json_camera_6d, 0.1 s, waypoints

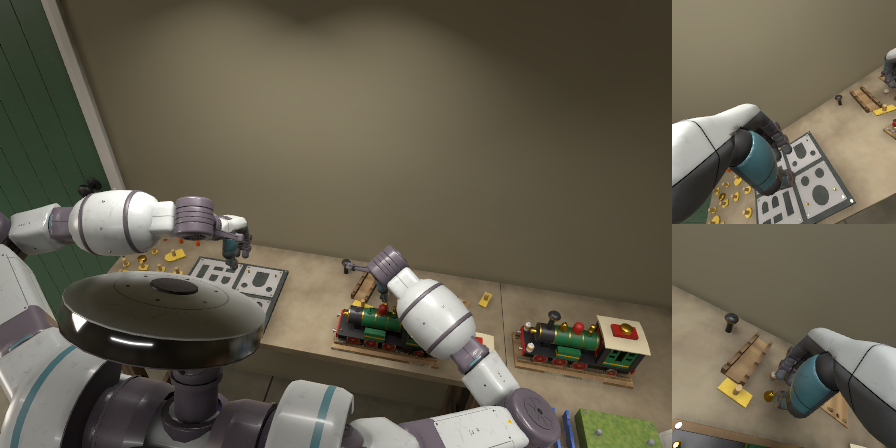R 152 204 1380, -1 77 64, 38 -59 71, 19, tips 21 38 153, 34 78 155, 9 78 154. L -262 89 1229, -1 77 64, -22 63 -75, 26, tips 21 -34 153, 34 -81 155, 9 -81 154. Base. Camera 1115, 1 -77 -64
{"right": {"position": [0.152, 0.204, 1.380], "rotation": [-0.926, -0.246, 0.287, 0.378, -0.591, 0.713], "gripper": 0.019, "thumb": [0.021, 0.038, 0.153], "index": [0.034, 0.078, 0.155], "middle": [0.009, 0.078, 0.154]}, "left": {"position": [-0.262, 0.089, 1.229], "rotation": [0.975, 0.147, -0.165, -0.221, 0.627, -0.747], "gripper": 0.026, "thumb": [0.021, -0.034, 0.153], "index": [0.034, -0.081, 0.155], "middle": [0.009, -0.081, 0.154]}, "base": [0.000, 0.000, 0.000]}

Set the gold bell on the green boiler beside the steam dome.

{"right": {"position": [0.152, 0.207, 1.383], "rotation": [-0.926, -0.247, 0.285, 0.377, -0.594, 0.711], "gripper": 0.019, "thumb": [0.022, 0.039, 0.153], "index": [0.034, 0.077, 0.155], "middle": [0.009, 0.077, 0.154]}, "left": {"position": [-0.262, 0.089, 1.228], "rotation": [0.976, 0.147, -0.163, -0.219, 0.627, -0.748], "gripper": 0.027, "thumb": [0.021, -0.034, 0.153], "index": [0.034, -0.081, 0.155], "middle": [0.009, -0.081, 0.154]}, "base": [0.000, 0.000, 0.000]}
